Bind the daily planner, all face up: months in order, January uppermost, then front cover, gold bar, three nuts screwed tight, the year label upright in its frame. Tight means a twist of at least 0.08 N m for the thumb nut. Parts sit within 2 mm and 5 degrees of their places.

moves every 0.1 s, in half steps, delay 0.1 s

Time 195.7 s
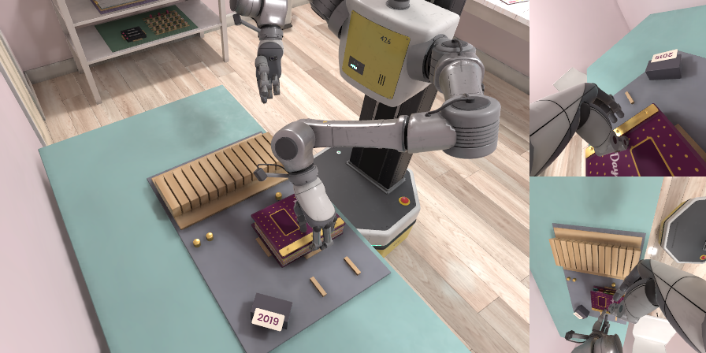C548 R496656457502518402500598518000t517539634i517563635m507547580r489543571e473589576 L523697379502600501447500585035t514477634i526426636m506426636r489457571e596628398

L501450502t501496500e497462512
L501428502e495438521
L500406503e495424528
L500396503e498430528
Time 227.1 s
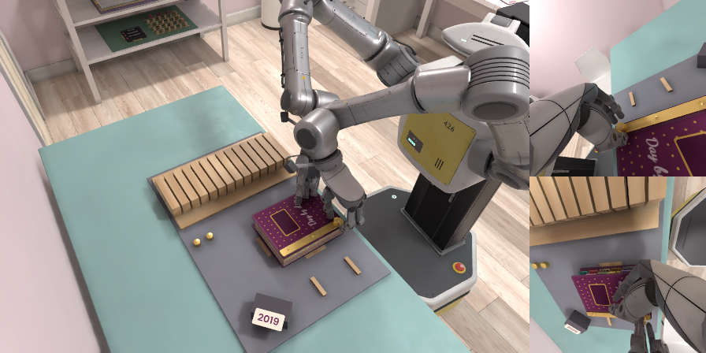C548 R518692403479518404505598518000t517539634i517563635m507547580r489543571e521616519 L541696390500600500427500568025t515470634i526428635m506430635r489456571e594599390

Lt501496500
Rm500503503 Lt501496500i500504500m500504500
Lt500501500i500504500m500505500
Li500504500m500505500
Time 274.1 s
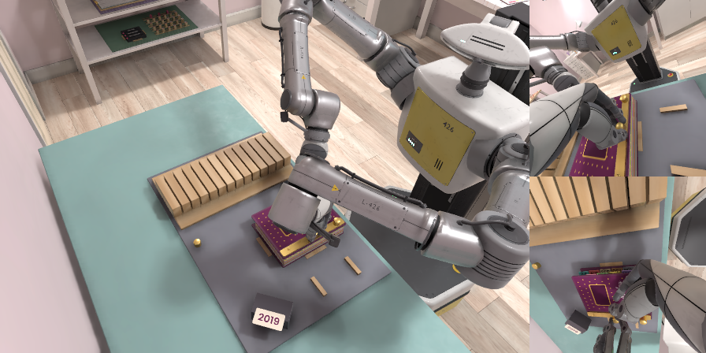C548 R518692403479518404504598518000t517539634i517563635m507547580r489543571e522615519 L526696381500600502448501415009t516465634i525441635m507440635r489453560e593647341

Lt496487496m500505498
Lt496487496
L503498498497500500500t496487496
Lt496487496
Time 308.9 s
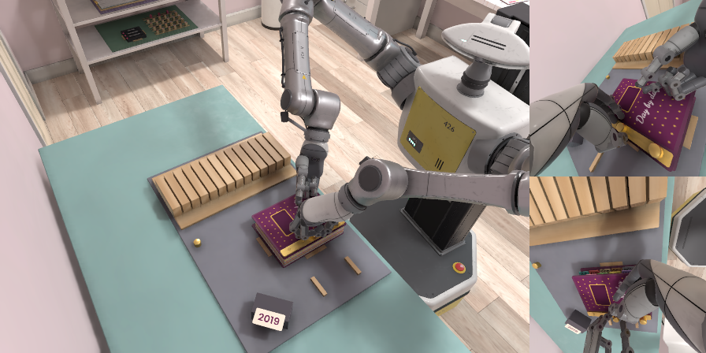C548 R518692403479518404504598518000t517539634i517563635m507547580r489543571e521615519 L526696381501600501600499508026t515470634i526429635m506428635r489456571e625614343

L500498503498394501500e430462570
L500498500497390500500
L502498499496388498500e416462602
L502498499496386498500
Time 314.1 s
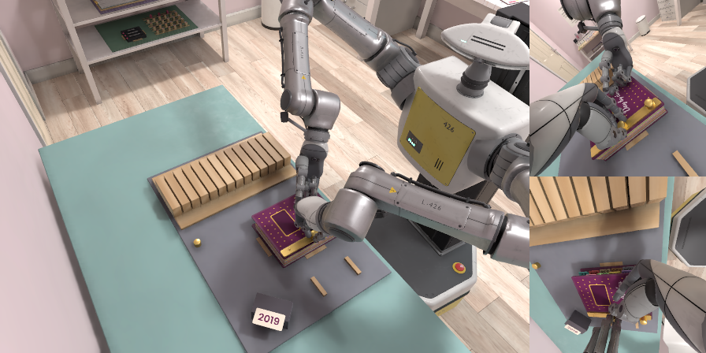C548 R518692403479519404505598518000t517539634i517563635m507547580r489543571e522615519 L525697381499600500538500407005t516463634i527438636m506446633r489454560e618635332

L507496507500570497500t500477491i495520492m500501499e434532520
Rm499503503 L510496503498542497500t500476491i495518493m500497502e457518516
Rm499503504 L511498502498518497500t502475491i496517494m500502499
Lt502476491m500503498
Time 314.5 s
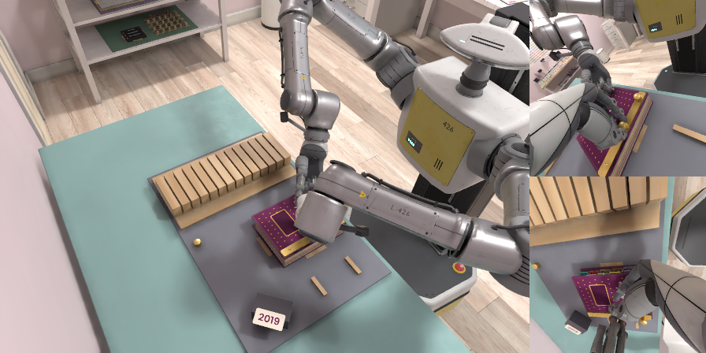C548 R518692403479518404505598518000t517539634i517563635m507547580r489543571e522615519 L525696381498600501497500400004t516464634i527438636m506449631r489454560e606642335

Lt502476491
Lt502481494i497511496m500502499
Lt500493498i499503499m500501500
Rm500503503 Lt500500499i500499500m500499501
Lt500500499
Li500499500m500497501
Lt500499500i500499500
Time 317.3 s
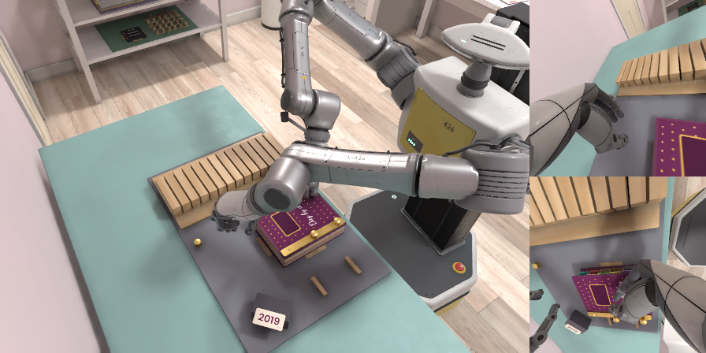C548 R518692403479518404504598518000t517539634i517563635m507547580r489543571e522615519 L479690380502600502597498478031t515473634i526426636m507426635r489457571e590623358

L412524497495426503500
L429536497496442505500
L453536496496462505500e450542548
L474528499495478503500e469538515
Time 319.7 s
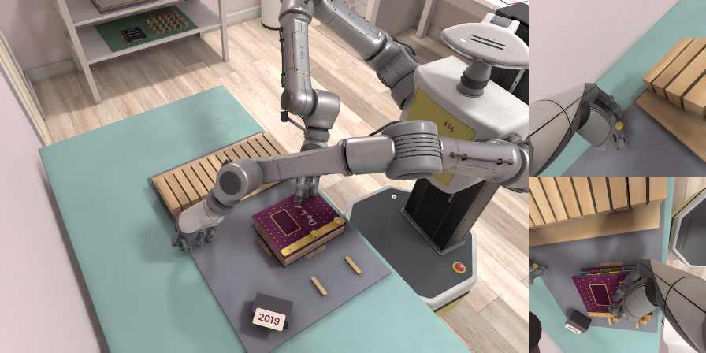C548 R518692403479518404504598518000t517539634i517563635m507547581r489543571e522615519 L456708382500600500595500532031t515473634i526426635m507426635r489457571e567634386

Li500506500m500505500
L504502499502500499500t501496500i499507499m500505500
Li499507499m500505500
L503502500t500497500i499507499m500505500
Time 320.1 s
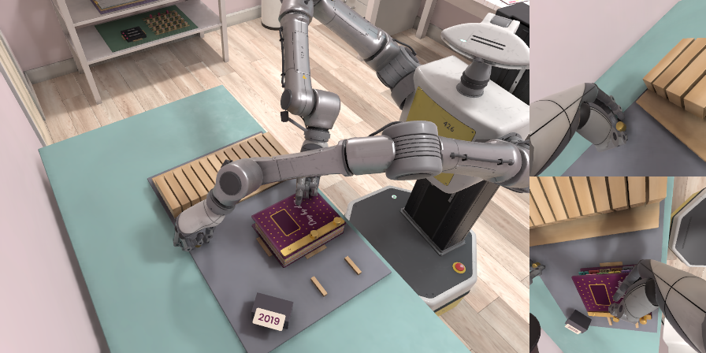C548 R518692403479518404505598517000t517539634i517563635m506547580r489543571e522615519 L456708382500600500595500532020t516468634i526431636m507433635r489457571e567634386

L503502500500500500500t500497501i500506500m500505500
Lt500497500i500506500m500505500
Lt501496500i500506500m500505500
Rm500503502 Lt500500499i500508499m500500499
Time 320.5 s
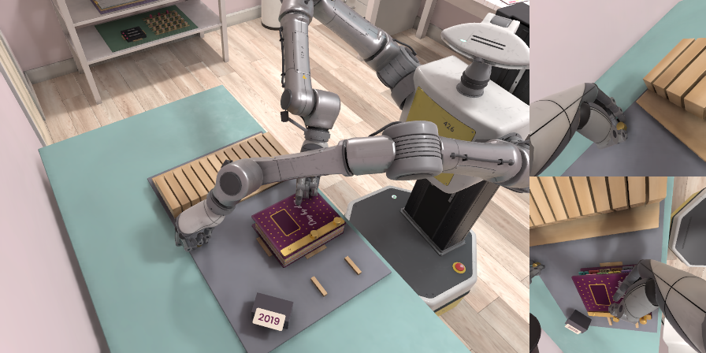C548 R518692403479518404504598518000t517539634i517563635m506547580r489543571e522615519 L456708382500600500595500533013t516466635i526435636m507438636r489457571e567634385

Li500509499
Lt500497500i499504499m500503499
Rm500502503 Lt501491498i498504498m500506499r500500499
Lt501487497i498505497m499507498r500500497
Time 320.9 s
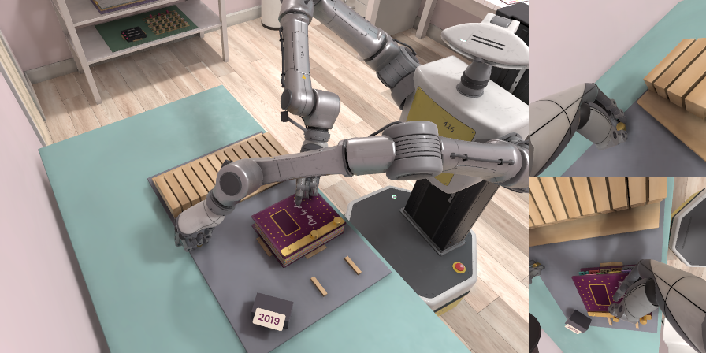C548 R518692403479518404504598518000t517539634i517563635m506547580r489543571e522615519 L456708382499600500595500533011t516466635i527439637m507438635r489457571e567634385

L504498502t501486496i498507497m499507497r500500497
L504488499t501488496r500500497
L506468498500496500500t501488497r500500497
L510442497500490500500t501491497m500506497r500500497
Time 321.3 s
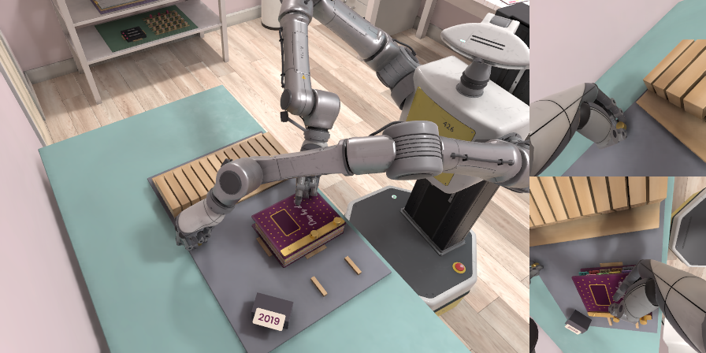C548 R518692403479518404504598518000t517539634i517563635m507547580r489543571e522615519 L457706382500600500594500533008t516464634i526439636m507439636r489457567e568634385

L525430497500474500500t500492498i499505498m500505498r500499497e516464508
L544428493499454498500t500492498r500499497e525454504
L568442488499436498500t500491498r500499497e531450502
L586464483499422498500t501489497i499505499e532452504
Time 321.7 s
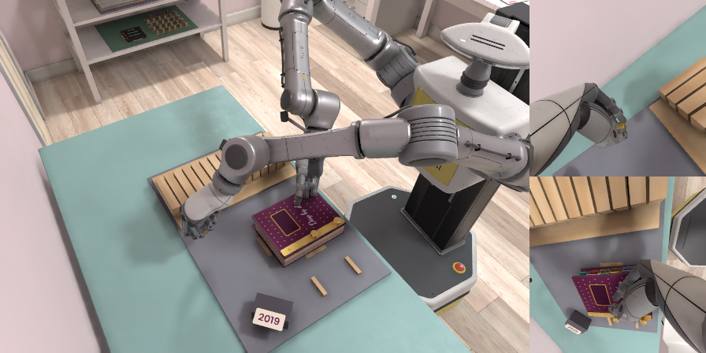C548 R518692403479518404504598517000t517539634i517563635m507547580r489543571e522615519 L463693381500600500583500555009t516465634i526439635m507440635r489456563e572625386

L596480480499414498500t501488496m500506497r500499498e525464504
L601488480499410498500t501488496i499506498e519472509
L598494482500410497500t500488497r500499499e508480521
Rm500503503 L589496483500410497500t500489497m499507497r500499499e496498515
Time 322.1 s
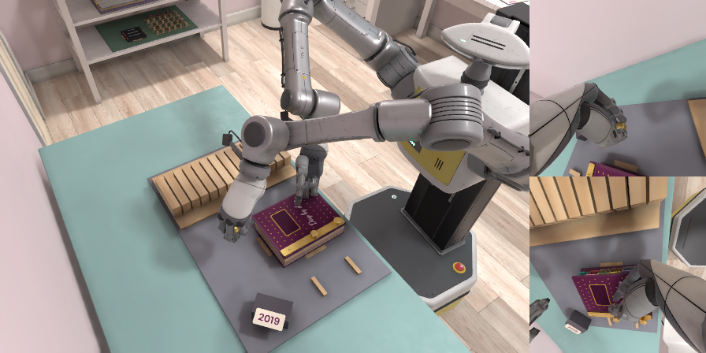C548 R518692403479518404504598518000t517539634i517563635m507547580r489543571e522615519 L483688377498600501535500594008t516464634i526439636m507440635r489454561e579615387

L580498485499408496500t500488497e487512512
L573504485499408496500t500488496e477520516
L568506488499410496500t500488496e475522520
L565506488499410496500t500488496e476524515
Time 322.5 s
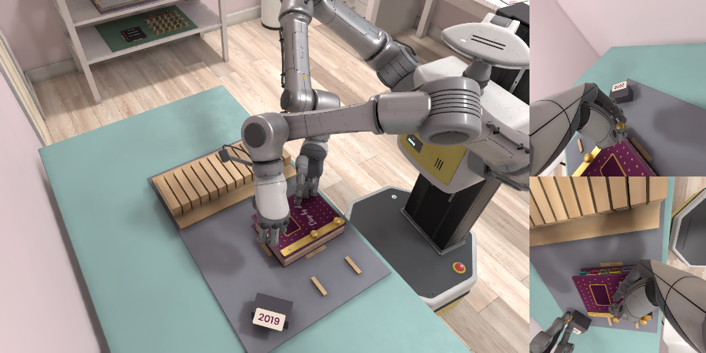C548 R518692403479518404504598518000t517539634i517563635m507547580r489543571e522615519 L499689373498600500470499595008t516464634i526439636m507440635r489454560e579613390

L561506489499418496500t500489497e480524507
L549512490500434497500t500489497e483522500
L533516494500456497500t500489497
L518516497500476497500t500488497
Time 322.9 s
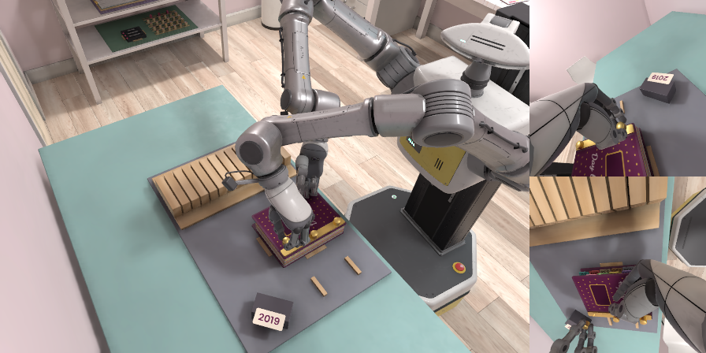C548 R518692403479518404504598518000t517539634i517563635m507547580r489543571e522615519 L510690371499600500425499566008t516464634i526439636m507440635r489454560e577616391

L509512499t500488497
Lt500488497
L502500499t500488496
Lt500488496
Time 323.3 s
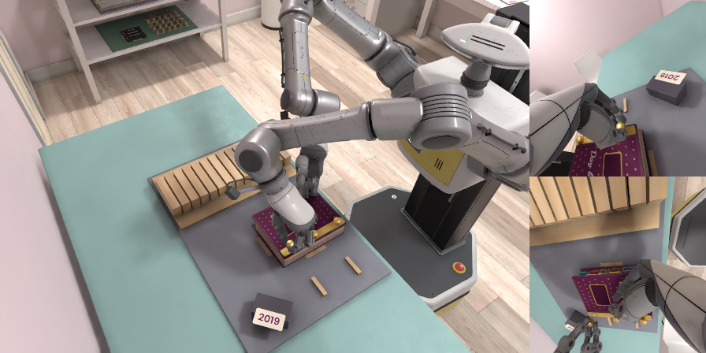C548 R518692403479518404504598518000t517539634i517563635m507547580r489543571e522615519 L512692371500600500421500561008t516464634i526439636m507440635r489454560e576617391

Lt500488496
Rm499503503 Lt500489497
Lt500489497
Lt500489497
Lt500488496m500507496
Lt500488496
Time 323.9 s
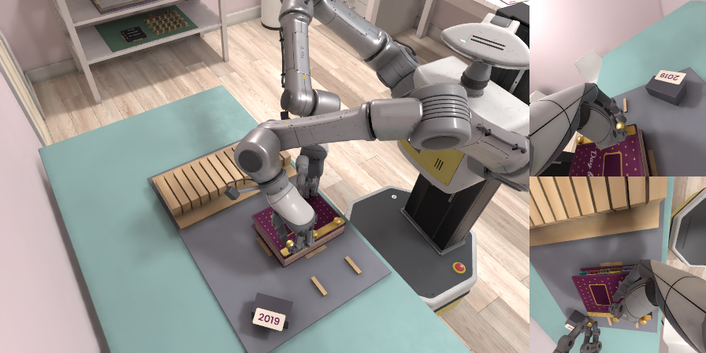C548 R518692403479518404505598518000t517539634i517563635m507547580r489543571e522615519 L512692371500600500421500561008t516464634i526439636m507440635r489454560e576617391

L503502500t500488497
L503506500t500489497
L502508503t500488497i498505499
Rm500502503 L502510503t500488497
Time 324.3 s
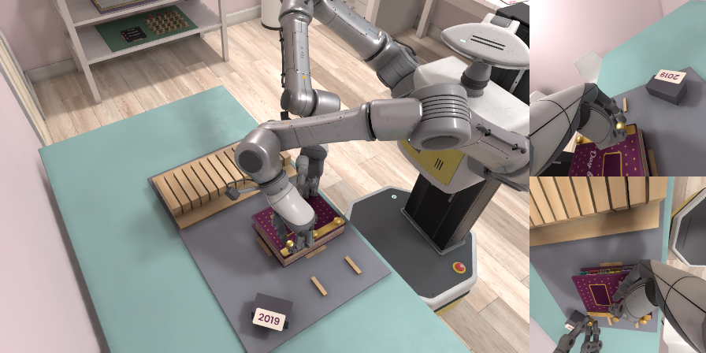C548 R518692403479518404505598518000t517539634i517563635m506547580r489543571e522615519 L512693371500600500421500561008t516464634i526440636m507440635r489454560e576617390

L503508500t500488497
L502508499t500488497i499505498
L502506499t500488497
L503506500t500488496
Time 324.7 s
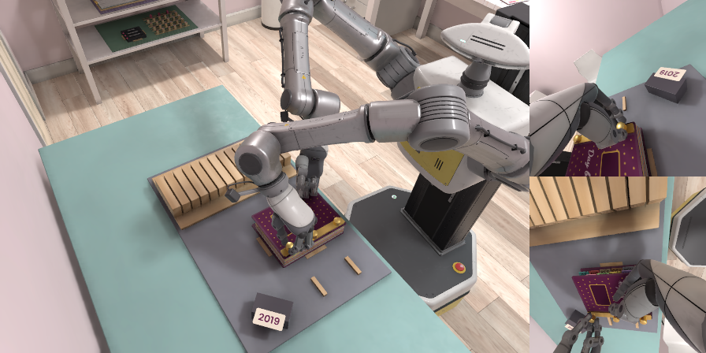C548 R518692403479518404504598518000t517539634i517563635m507547581r489543571e522615519 L512695371500600500421500561009t516464634i526439636m507440635r489454560e575618390

L503504500t499488496
Rm499503502 Lt499488496
Lt499488496
Lt499488497
Lt499488497
Lt499488497
L502502499500512500500t499488496
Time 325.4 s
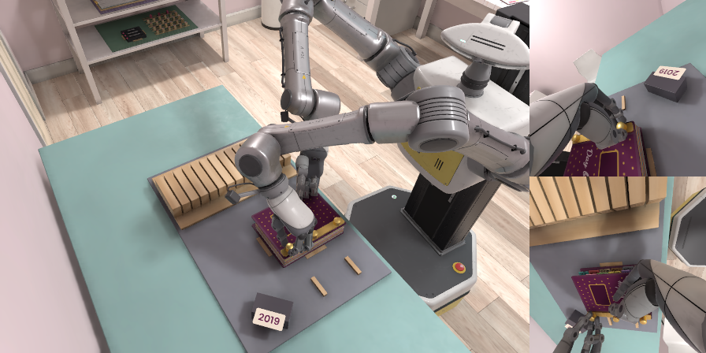C548 R518692403479518404505598518000t517539634i517563635m506547580r489543571e522615519 L512696371500600500421500561009t516464634i526439636m507440635r489454560e575618390

Rm500503503 L502502499500534500500t499488496
L502500499500564500500t499488496
L500500500500592500500t499488496e549452475
L500500500500610500500t499488497
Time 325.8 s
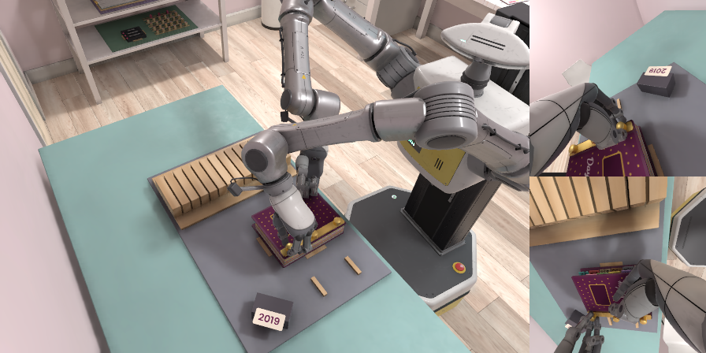C548 R518692403479518404504598517000t517539634i517563635m506547580r489543571e522615519 L512696371500600500438500579008t516464634i526439636m507440635r489454560e579614388

L500500500503616500500t499489497e572468422
Rm500502503 L500500500503616500500t499489497
L500500500501616502500t499488497
L501500502501616502500t499489497
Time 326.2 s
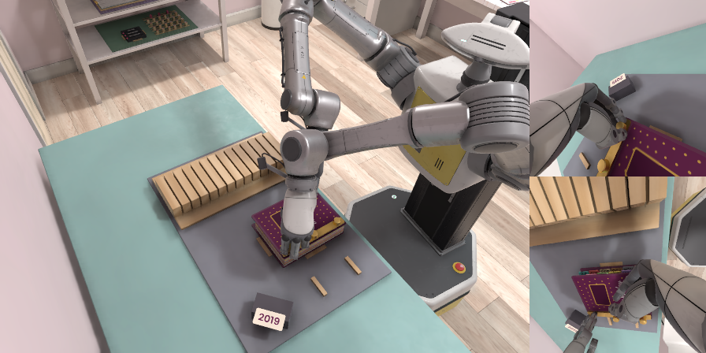C548 R518692403479518404504598518000t517539634i517563635m506547580r489543571e522615519 L511696371501600500516500599008t516464634i526439636m507440635r489454560e593606375

L502500503501614502500t499488497
Rm500503502 L502500503503612500500t499488496e570532406
L502500503503608500500t499489496
L502500503504602502500t499489496m499508496e546534440
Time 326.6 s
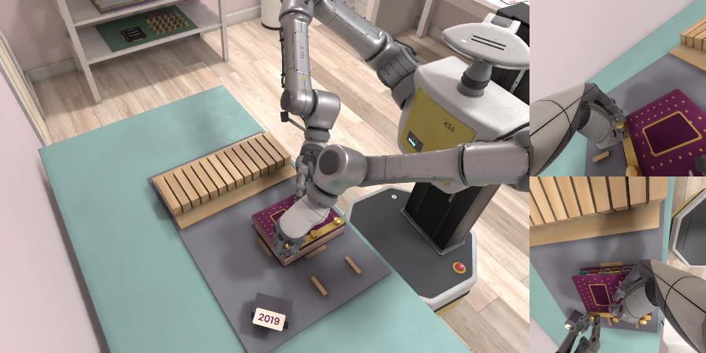C548 R518692403479518404504598518000t517539634i517563635m507547580r489543571e522615519 L511696371501600499584499555008t516463634i526439636m507439635r489454560e609610355

L502500503504592502500t499489497
L501500504502586503500t498489497e517550451
L501500504501580502500t498489497
L502500503503578500500t498489497
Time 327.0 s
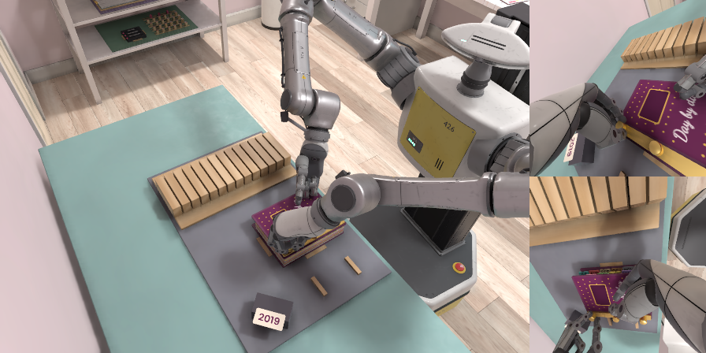C548 R518692403479518404504598518000t517539634i517563635m507547580r489543571e522615519 L511696372500600499599500489008t516464634i526439636m506440635r489454560e617617344

L502500503502580499500t498489497
Rm500502503 L502500503500584500500t498489497
L502500503500588500500t498488497i499504499
L504500502502596499500t498488497e428574502
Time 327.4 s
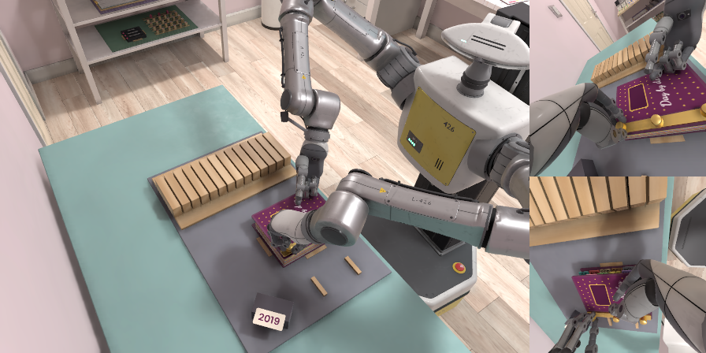C548 R518692403479519404504598518000t517539634i517563635m507547580r489543571e522615519 L511696372500600499576500435008t516464634i526439636m506440634r489454560e613633335

L504498502502604499500t498488497
L502500503500610497500t498488496e398554546
L502500503499612498500t498488496
L502500503499604498500t498488496e397532573
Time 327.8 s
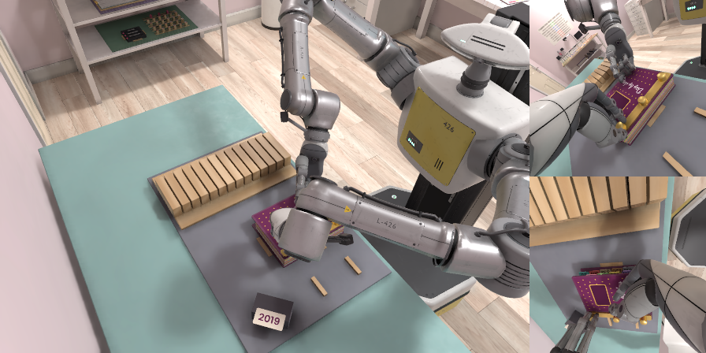C548 R518692403479519404504598518000t517539634i517563635m507547580r489543571e522615519 L511696372499600500512501401008t516464635i526439636m506440635r489454560e597647338

Rm499503503 L504500502498586497500t498488496m500507497
L504500502496558498500t498488496e442500556
L504498502496528498500t498487496m500506497
L503498500t498487496i500502499
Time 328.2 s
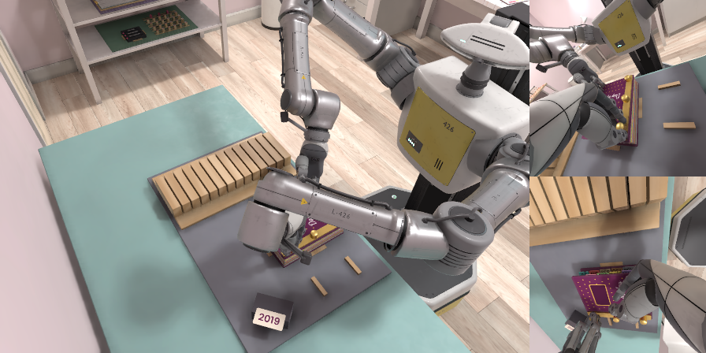C548 R518692403479518404504598518000t517539634i517563635m507547580r489543571e522615519 L512696372499600502452501413009t516466634i526441636m506442634r489454560e582651350

Lt498486496
Lt498486496
L503498500497496500500t499493499i500501500m500502499
L501498502497492500500t500501500i499500500m500501500
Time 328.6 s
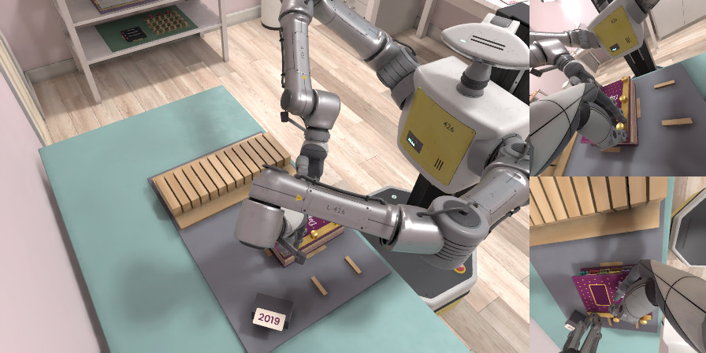C548 R518692403479518404504598518000t517539634i517563635m506547580r489543571e522615519 L512696372500600501448501415009t516466634i526441635m507442634r489454560e581650352

L501498502497480500500m500499500
L501498502497460500500i500499500
L502498499498434501500t500500499i500498500m500498500e552484456
L502498499498408501500m500498500
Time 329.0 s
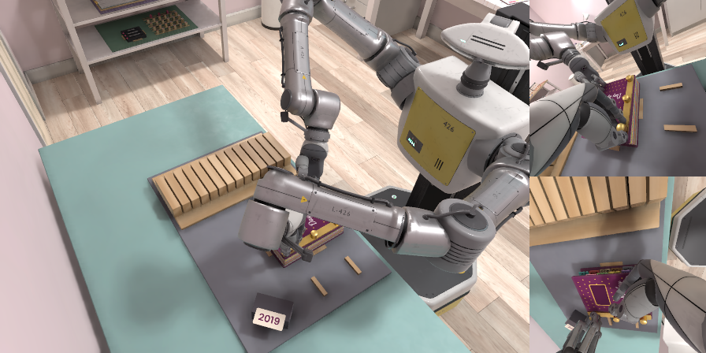C548 R518692403479518404504598518000t517539634i517563635m506547580r489543571e522615519 L512696372501600500462501408012t515469635i525440636m507441635r489454560e584650348

L502498499498392501500t500503500i500495500m500495500r500500501e595464440
L499498498500390503500t499506500i500490500m500490500r500502505
L499496498501392504500t499505500m500491501r500503507e588444469
L499496498501398504500t500501500m500494501r500503507
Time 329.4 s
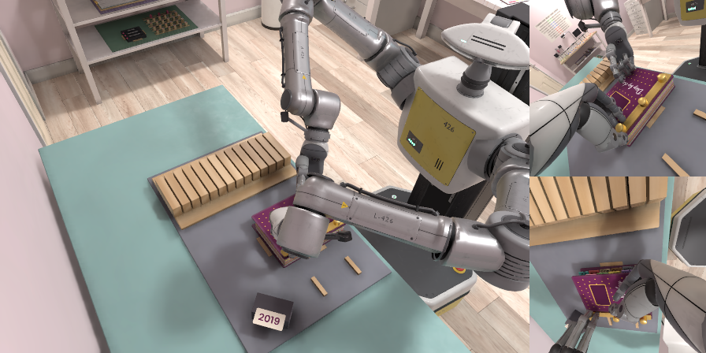C548 R518692403479518404504598518000t517539634i517563635m506547580r489543571e522615519 L512696372501600499532499405021t515472634i526434635m507435634r489454562e601642337

Rm500503503 L500496500501408504500t500497500r500501506e560424509
L500498500500414503500t501496500m500499500
L500498500500418503500
L500498500500422503500r500500501e508400570
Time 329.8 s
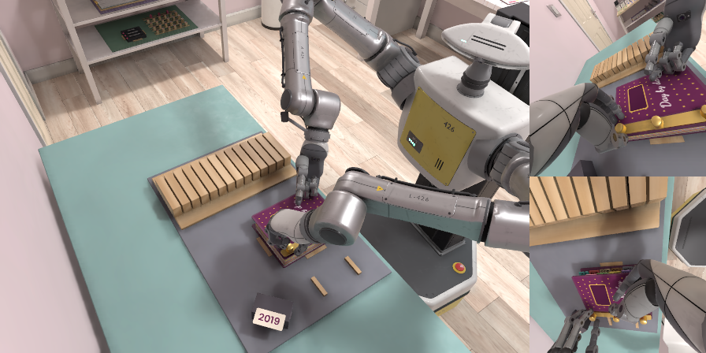C548 R518692403479518404504598518000t517539634i517563635m507547580r489543571e522615519 L511696372501600500585499448027t515472634i525429636m507429635r489457570e614626338

L503496500500426503500
L503494500498426501500e494446551
L503496500498422501500e491502504
Rm500503502 L500500497497412502500e474516499
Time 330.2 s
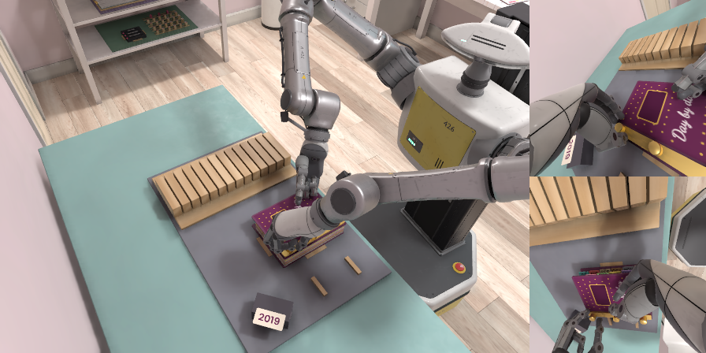C548 R518692403479518404504598517000t517539634i517563635m507547580r489543571e522615518 L511696372501600501600499501026t515470634i525429636m507429635r489457571e615610351

L500500497497402502500
L500496500498394501500e437476567
Rm500503503 L500496500497390500500
L500496500497388500500e417482601
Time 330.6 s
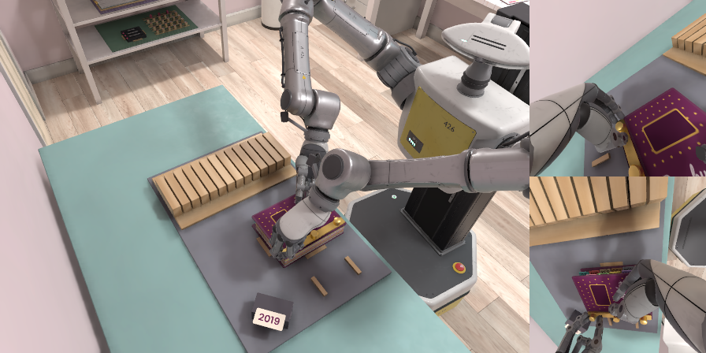C548 R518692403479518404504598518000t517539634i517563635m507547580r489543571e522615519 L511696371500600502576499565026t515470634i525429636m507429635r489457571e608609356

L503498500497386500500
L503496500496386498500
L503498500498386497500e413528584
L501500502498386497500
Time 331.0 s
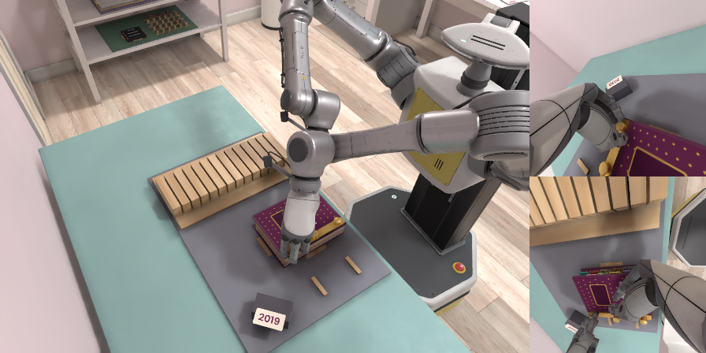C548 R518692403479518404504598518000t517539634i517563635m507547580r489543571e522615519 L512696371499600501502499600026t515470634i525429636m507429635r489457571e592608375

L502498503498390497500
Rm499502504 L504500502499408498500
L503500500499432498500
L502498499499464498500
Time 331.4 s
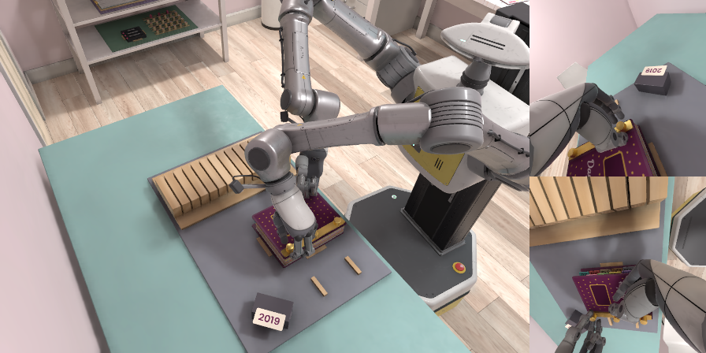C548 R518692403479518404504598518000t517539634i517563635m507547580r489543571e522615518 L512696371499600500432499573026t515470634i525429636m507429635r489457571e578616386

hold
hold
Rm499503502 Lt500499500i500501500m500501500
Lt501496500i500505500m500504500
Lt501495500i500505500m500505500
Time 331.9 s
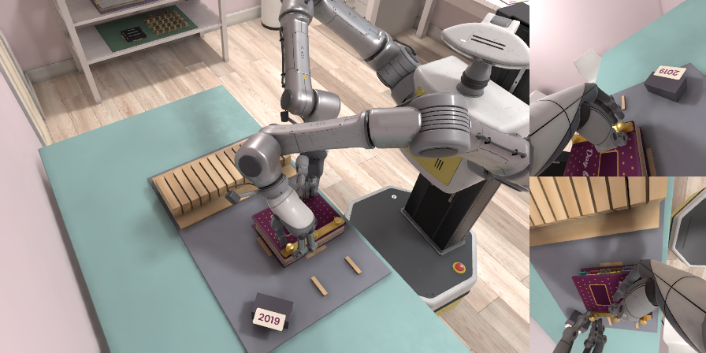C548 R518692403479518404505598517000t517539634i517563635m507547581r489543571e522615519 L512696371500600500421500561025t515470634i525429636m507429635r489457571e575619387

Lt501495500i500506500m500505500
Lt501496500i500506500m500505500
Lt500501500i500506500m500505500
Li500506500m500505500
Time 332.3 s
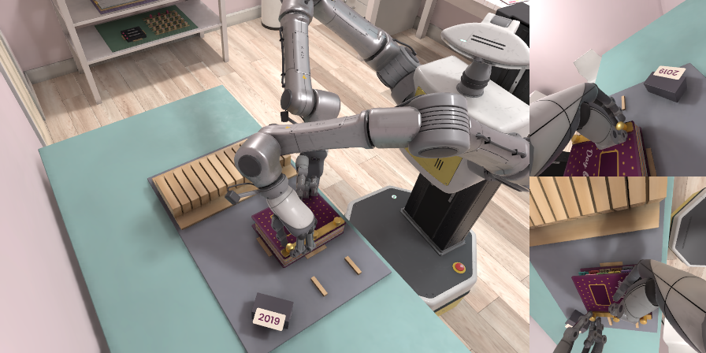C548 R518692403479518404505598517000t517539634i517563635m506547580r489543571e522615518 L512696371500600500421500562014t516466635i526436636m507435635r489457571e575619387

Rm500503503 Li500501500m500505500
Li500500499m500503500
Lt501494499i499505499m500502499
Lt501490498i499507498m500503498r500499497
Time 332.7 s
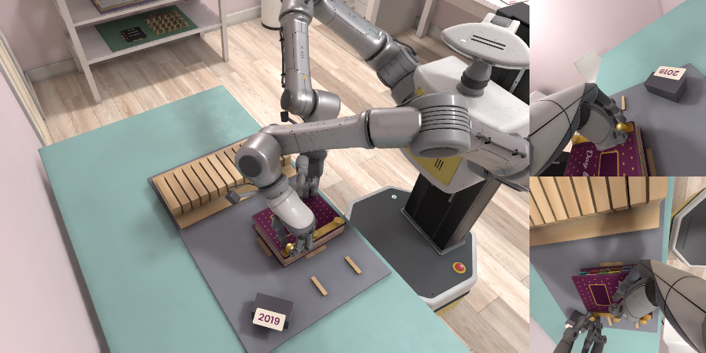C548 R518692403479518404504598518000t517539634i517563635m506547580r489543571e522615519 L512696371500600500421500561013t516467634i526438636m507439636r489457571e575619387

Rm500503503 Lt501492498i499506498r500500497
Lt501492498i499506498m500503498r500500497
L500500500500516500500t500492498r500500497
L500498500500540500500t500492498r500500497e515482497
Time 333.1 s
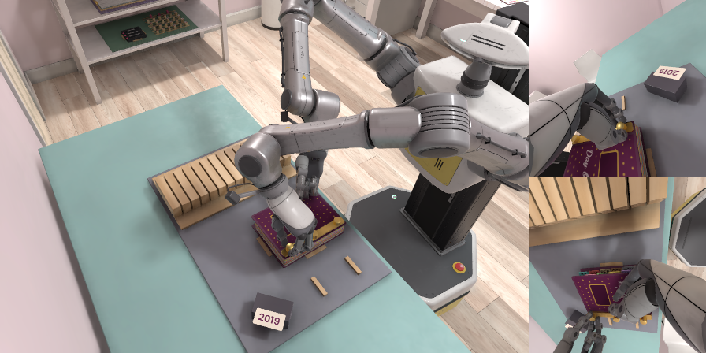C548 R518692403479518404504598518000t517539634i517563635m506547580r489543571e522615519 L512696371500600500421500561010t516465634i526439636m507439635r489457568e575619387

L502498499501570502500t500492498i498506498m500504498r500500497
L500498497501596502500t500491498i498507498r500499497e552454470
L500498500500610500500t501490497i498507497m499505498r500499497
L500498500500614500500t501489497r500499497
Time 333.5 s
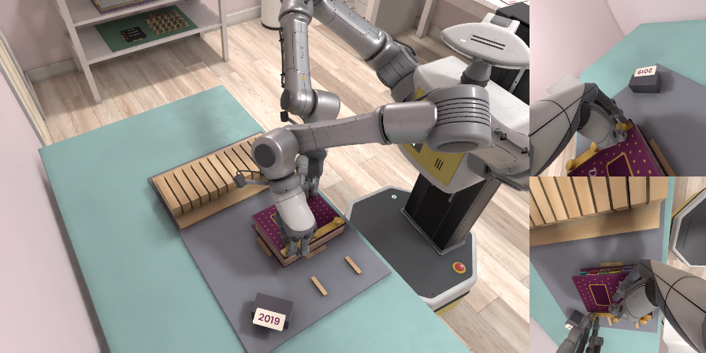C548 R518692403479518404504598518000t517539634i517563635m507547580r489543571e522615519 L512696371500600500459500591010t516465634i526440636m507439635r489456564e583612383

L500498500501616502500t501489497r500499498e576476421
Rm500503503 L501498502501614502500t501489497
L501498502503614500500t500489497r500498499
L501498502504612502500t500490497i498508498e575524402
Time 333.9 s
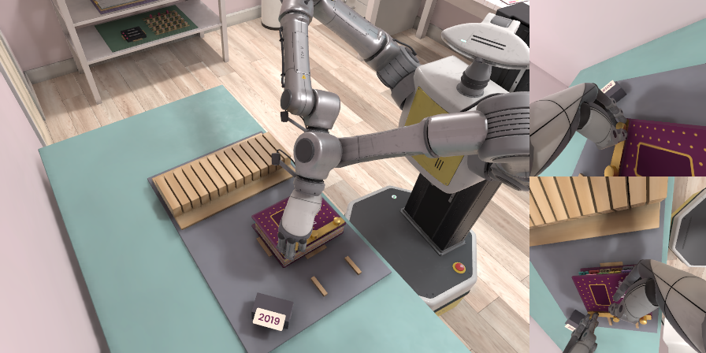C548 R518692403479518404504598518000t517539634i517563635m507547580r489543571e522615519 L511696371501600499541501591009t516464634i526440636m506440635r489455561e599606368

L501498502504608502500t500490497i498508497
L502498503503604500500t500490497e557536428
L501498502503598500500t500491497
L500498503504590502500t500491497
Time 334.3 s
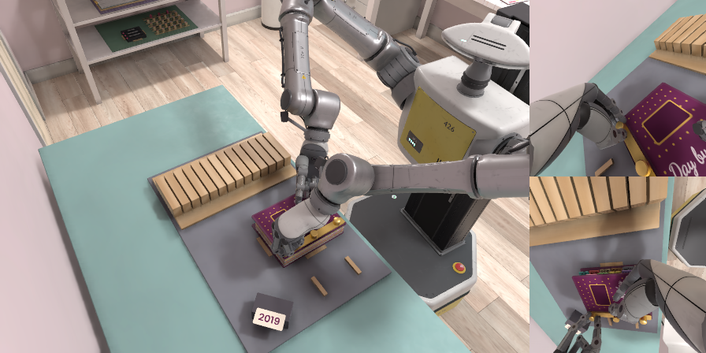C548 R518692403479518404504598518000t517539634i517563635m507547580r489543571e522615519 L511696371501600499594499533009t516464634i526439636m506439635r489453560e613612351

L500498503504582502500t500491497e514552451
Rm500502502 L501498502503576500500t500490497
L501498502502576499500t500489497i499507498
L502498503502578499500t500489497m501504498
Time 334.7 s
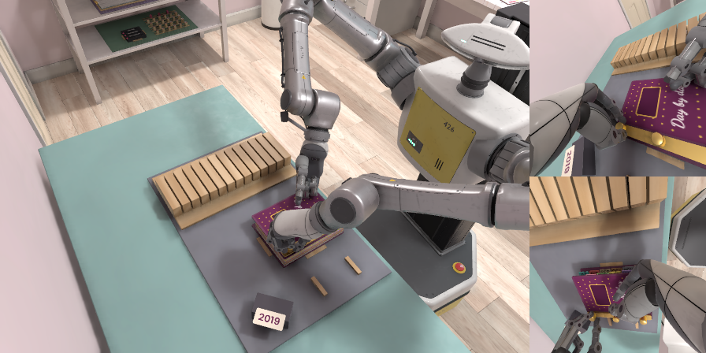C548 R518692403479519404504598518000t517539634i517563635m507547580r489543571e522615519 L511696372500600499596500472009t516465634i526440635m506440635r489453560e617622341

L502498503502584499500t499489497
L502498503502590499500t499489497e442580487
L502498503502598499500t499489497i498506498
L504498502502606499500t499488497m499503499e408562526
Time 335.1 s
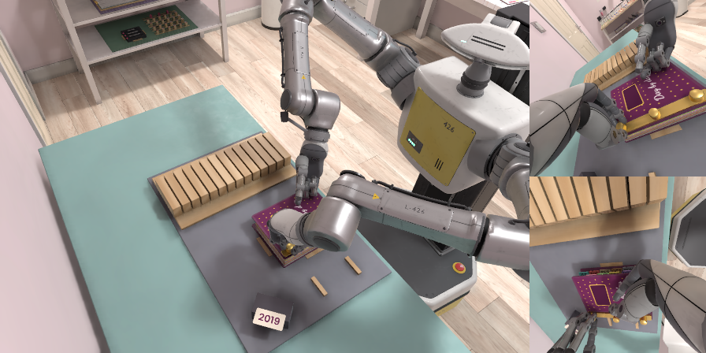C548 R518692403479519404504598518000t517539634i517563635m507547580r489543571e522615519 L511696372500600499562500422009t516465634i526441636m507440635r489453560e610638334

Rm499503503 L504498502500610497500t499488497
L502498503499612498500t499488497e388538567
L502498503498602497500t499488496
L501498502498582497500t499488496e420510574
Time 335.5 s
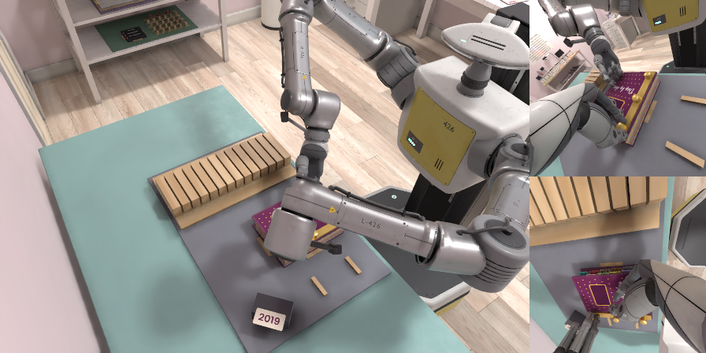C548 R518692403479518404504598518000t517539634i517563635m507547580r489543571e522615519 L512696372498600501487501401009t516465635i526441636m506440635r489453560e591649342

Rm500503503 L503498500496552498500t499488496
L504498502496522498500t499488497
L503498500t499488497
Lt499488496
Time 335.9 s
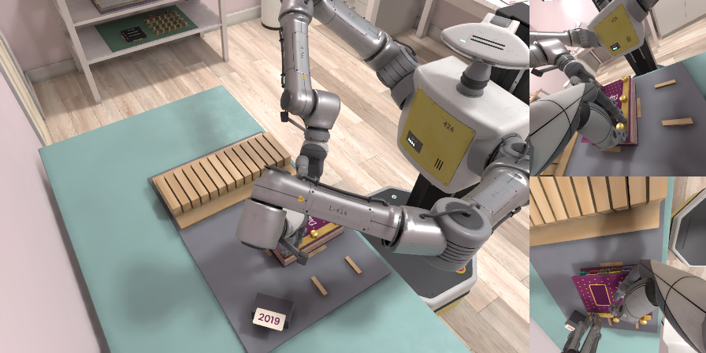C548 R518692403479518404504598518000t517539634i517563635m507547580r489543571e522615519 L512696372499600502449501414009t516466634i525441636m506441635r489453560e581651351

L501498502t499488496i499505498m501502499
L501498502497496500500t499495499i500502499m500501500
L501498502497492500500t500500501i500499500m499500500
L503496500497476500500t500501500m499499500
